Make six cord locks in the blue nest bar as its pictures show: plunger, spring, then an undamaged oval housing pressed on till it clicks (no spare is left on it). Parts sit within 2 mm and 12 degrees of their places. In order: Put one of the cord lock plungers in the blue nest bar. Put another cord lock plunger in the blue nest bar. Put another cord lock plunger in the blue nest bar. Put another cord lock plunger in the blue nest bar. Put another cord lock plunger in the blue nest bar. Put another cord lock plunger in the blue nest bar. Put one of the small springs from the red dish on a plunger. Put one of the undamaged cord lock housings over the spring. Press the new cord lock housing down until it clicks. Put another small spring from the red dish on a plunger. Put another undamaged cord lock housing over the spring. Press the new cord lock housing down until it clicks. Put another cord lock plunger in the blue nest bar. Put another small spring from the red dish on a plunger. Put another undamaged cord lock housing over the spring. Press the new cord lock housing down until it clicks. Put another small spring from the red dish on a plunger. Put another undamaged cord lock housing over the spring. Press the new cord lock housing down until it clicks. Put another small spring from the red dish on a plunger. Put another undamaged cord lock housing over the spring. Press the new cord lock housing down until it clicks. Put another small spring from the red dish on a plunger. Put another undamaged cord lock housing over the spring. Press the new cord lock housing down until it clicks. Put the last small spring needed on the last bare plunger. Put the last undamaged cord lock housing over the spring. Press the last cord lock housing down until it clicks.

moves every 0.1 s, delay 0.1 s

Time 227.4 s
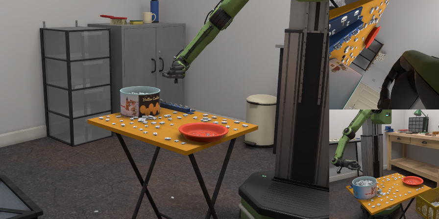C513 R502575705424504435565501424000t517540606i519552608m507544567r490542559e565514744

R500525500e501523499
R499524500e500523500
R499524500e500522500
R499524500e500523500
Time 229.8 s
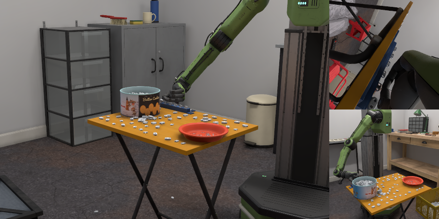C513 R501600706422505438563502422000t517540606i519552608m507544567r490542559e566538743

R499500500
R499501500500501499500
hold
hold
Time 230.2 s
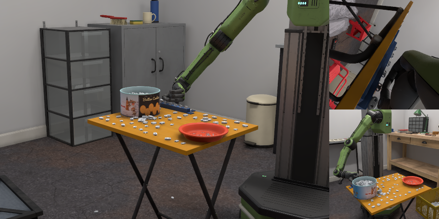C513 R501600706422506438562502422000t517540606i519552608m507544567r490542559e566538743

hold
R500498500499499501500
R500497500
R500498499
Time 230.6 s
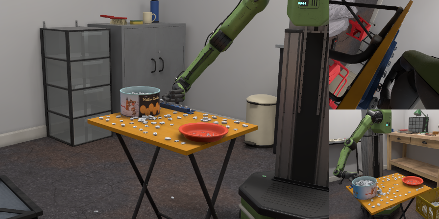C513 R501600706422506438562502422000t517540606i519552608m507544567r490542559e566538743

R501499498
R501500499
R501501500
hold
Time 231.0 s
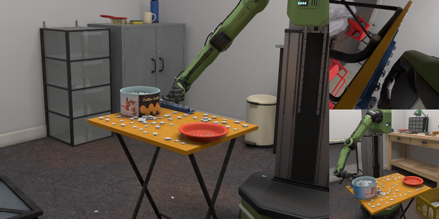C513 R501599705422505437563502422000t517540606i519552608m507544567r490542559e566538743

R500501500
hold
hold
R500500500500500500500
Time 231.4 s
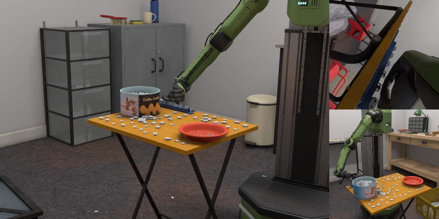C513 R501600706422505438562502422000t517540606i519552608m507544567r490542559e566538743

hold
hold
hold
R500501500501500500500
hold
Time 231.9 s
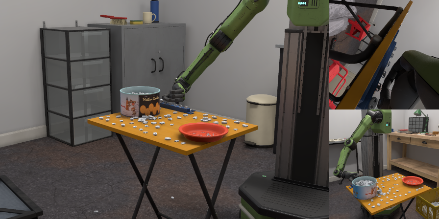C513 R501600706422505438562502422000t517540606i519552608m507544567r490542559e566538743

hold
hold
hold
R501499500
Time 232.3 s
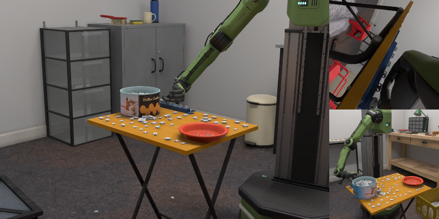C513 R501600706422506438562502422000t517540606i519552608m507544567r490542559e566538743

R501499499
hold
hold
hold
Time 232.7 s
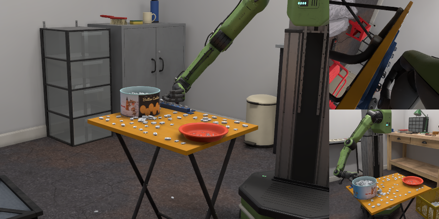C513 R501600705422505438563502422000t517540606i519552608m507544567r490542559e566538743

R500500500t501501500i501496498
hold
R499500501500501499500
hold
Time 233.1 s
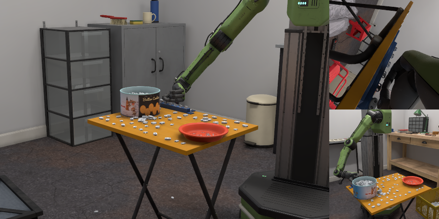C513 R501600705422506438562502422000t518539606i519551608m507544567r490542559e566538743

hold
R500500500500500500500
hold
Ri500497498
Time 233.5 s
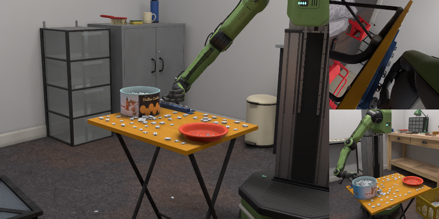C513 R501600706422506438562502422000t518539606i520551608m507544567r490542559e566538743

Ri500498498r500500501
Rt500501500i500499500r500500501
Rt500499500i500501500r500500499
Rt500497500i500502500r500500499
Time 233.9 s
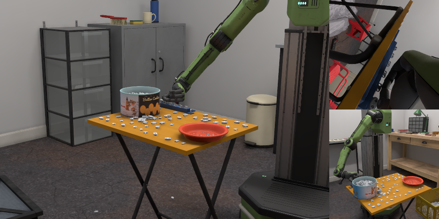C513 R501600706422506438562502422000t518539607i519552608m507544567r490542560e566538743

Rt500496500i500504500
Rt500493500i499509500m500500502r500499502
Rt500496500r500499504
Rm500500505r500499505
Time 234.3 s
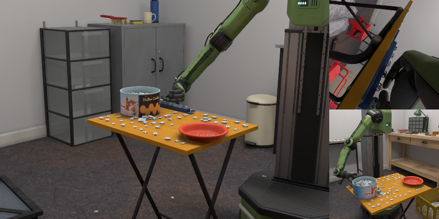C513 R501600706422506438562502422002t518534607i519558608m507544568r490541560e566538743

Rm500500505r500499505
hold
hold
Rm500500501r500500501
hold
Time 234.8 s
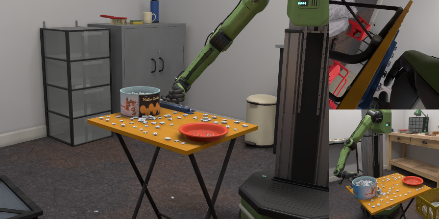C513 R501600706422506438562502422005t518533607i518561608m507543573r490540566e566538743

R501497501500499500500
R501494501500497500500
R502491501500496500500
R502490501499496500500
R501493501499497500500
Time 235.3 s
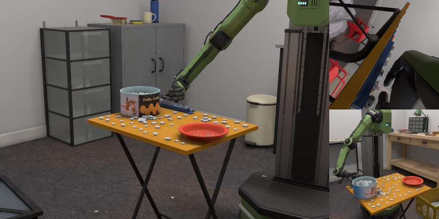C513 R502598706424506435565501424005t518533607i518561608m507543574r490540566e565536745

hold
hold
hold
R500498500
R500494500e500494500
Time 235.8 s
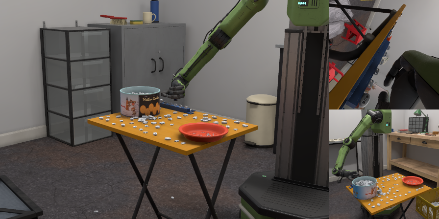C513 R502596706426506433567501426005t518533607i518561608m507543574r490540566e565535745

R500492500e500491500
R501494499e501493500
hold
R500500500
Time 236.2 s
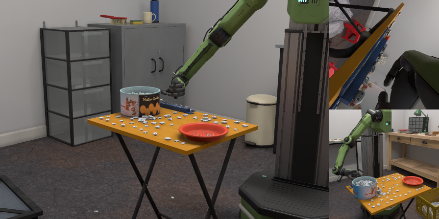C513 R502593706426506433567501426005t518533607i518561608m507543574r490540566e565533745

hold
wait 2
B500500506
B500500518
B500500528
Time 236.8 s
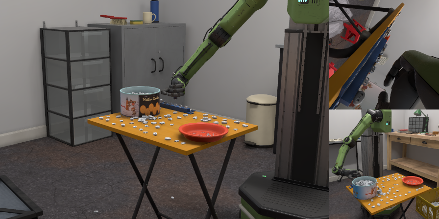C513 R502594705426505432568501426005t518533607i518561608m507543574r490540566e565533745

B500500526
R500499499
R500500501
hold
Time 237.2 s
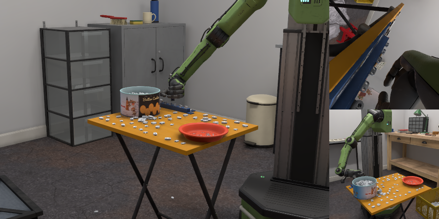C513 R501593695431505428572501430005t518533607i518561608m507543574r490540566e562533739

hold
hold
R503498494504497496500t500498500i500502500
R507495488508493492500t499493500i499507500
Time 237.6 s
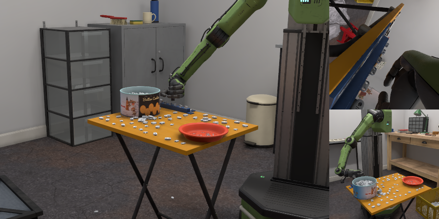C513 R501594696430506428572501430005t518533607i518561608m507543574r490540566e562533739

R512490482512490488500
R517486476516488485500
R521483469520487484500
R525480463522486484500
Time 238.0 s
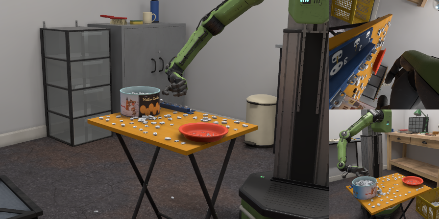C513 R507590687446533423582499442015t517526607i517568608m507543574r490540566e557519750

R528479459524486484500
R530479457525487485500
R533479456526488486500
R536477455528489487500
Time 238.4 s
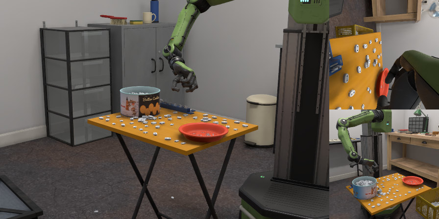C513 R520584670471568433591497458015t517526607i517568608m507543574r490540566e540494745

R540476455529489489500
R543474457528490491500
R546471460528492493500
R547468465528493495500
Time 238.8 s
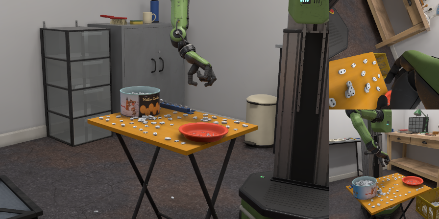C513 R538574652491593465595498470015t517526607i517568608m507543574r490540566e524469714

R544468474525493498500
R538470482521494499500
R527477490516497500500
R516485496510498501500
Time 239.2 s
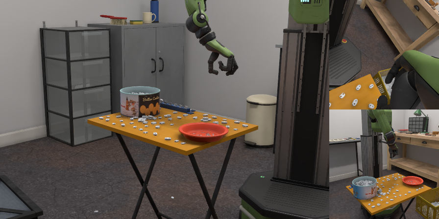C513 R555562643495600499598505479015t517526607i517568608m507543574r490540566e529449678

R507492499
R502497500501500500500
hold
R500500500
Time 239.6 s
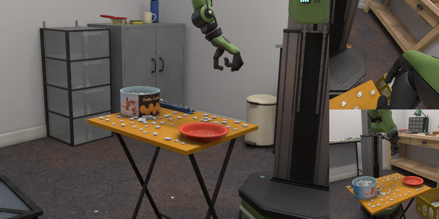C513 R558559643494600505598507480015t517526607i517568608m507543574r490540566e533444670

hold
hold
hold
R500499500
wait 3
R500502500
R500506500e500507500
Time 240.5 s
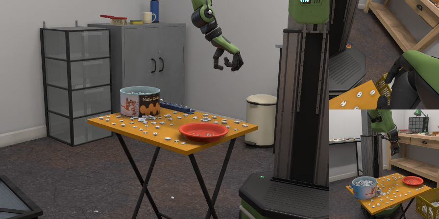C513 R558559643494600505598507480015t517526607i517568608m507543574r490540566e533444670

R500512500e500513500
R500518500e500518500
R500524499e500522499
R501528499e500525498
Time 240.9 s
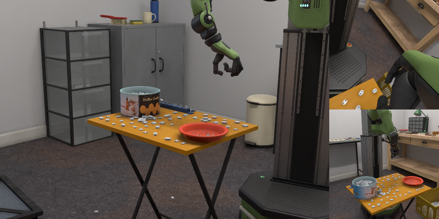C513 R558565643494600505598507480015t517526607i517568608m507543574r490540566e533449670

R501527499e500524499
R501523498e500522500
R501523498e500522500
R501523498e500522500
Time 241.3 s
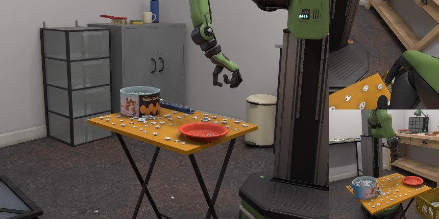C513 R558576643493600505598507480015t517526607i517568608m507543574r490540566e533459670

R501523498e500523500
R500524498e500523500
R500524499e500523500
R501524499e500523500
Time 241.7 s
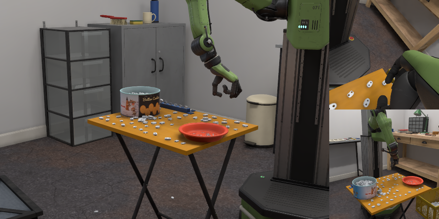C513 R558586643493600505598507480015t517526607i517568608m507543574r490540566e533469670

R501523498e500522500
R501524498e500523500
R501524499e500523500
R501524499e500523500
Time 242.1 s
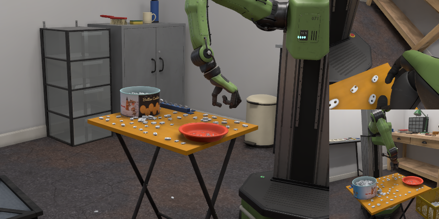C513 R558596643493600505598507480015t517526607i517568608m507543574r490540566e533479670

R501521499e500521501
R500515498e501518501
R500509499e500511501
hold
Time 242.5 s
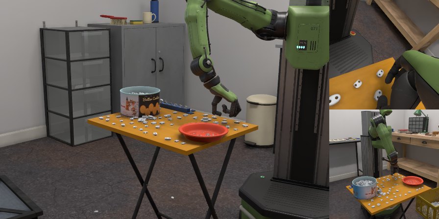C513 R558604643494600505598507480015t517526607i517568608m507543574r490540566e533488670

hold
hold
hold
R500501500500499499500
R499501500
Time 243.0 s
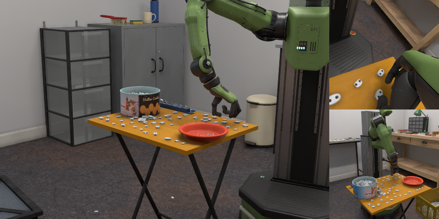C513 R558604643494600505598507480015t517526607i517568608m507543574r490540566e533489670

R499500500
hold
hold
R500502501
R500508501e500507499
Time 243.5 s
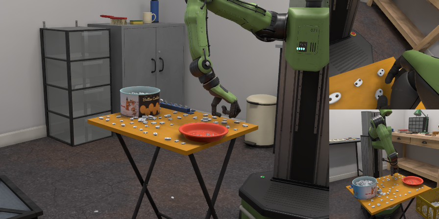C513 R558604643495600505598506481015t517526607i517568608m507543574r490540566e533489670

R500515500e500514499
R500516499e501516499
R500510499
hold
